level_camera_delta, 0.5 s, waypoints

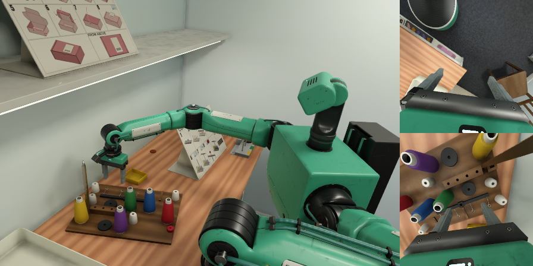R -306 736 1022, 0 100 0, -96 0 28, 71. L 64 496 295, 0 100 0, 6 0 -100, 110. Base. Camera 881, 4 43 90, 100 -8 0

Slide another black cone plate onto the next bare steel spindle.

R480588489500500501500 L500500500 B500500500
